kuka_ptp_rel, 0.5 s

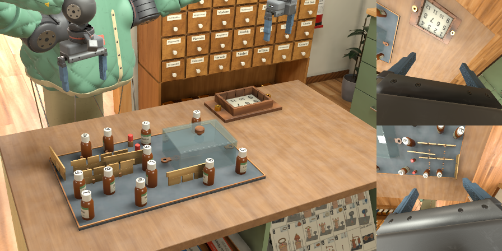R joints -15 127 25 119 124 -78 39, 603 -377 283, 0 0 -100, 0 -100 0, 110. L joints 123 54 -104 102 111 -98 48, 736 317 309, 0 0 -100, 0 100 0, 110. Torso joints 528. Base. Camera 1692 -1030 861, -62 61 -50, 68 73 4

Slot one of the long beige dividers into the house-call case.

R: PTP_REL {A1 -0.43, A2 -0.01, A3 -0.04, A4 -0.33, A5 -0.01, A6 0.10, A7 -0.29}
L: PTP_REL {A1 -0.20, A2 -0.37, A3 -0.08, A4 -0.36, A5 -0.01, A6 0.00, A7 -0.05}
SET_base({forward 14.9, left -8.3, turn_left -3.61})
